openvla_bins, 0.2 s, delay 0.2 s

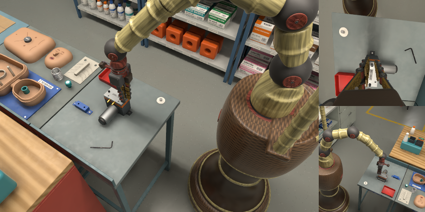R -155 -40 1141, 0 58 81, -42 74 -53, 16. Base. Camera 1017, -1 -58 -81

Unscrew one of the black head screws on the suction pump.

126 129 127 127 180 202 31 128 128 128
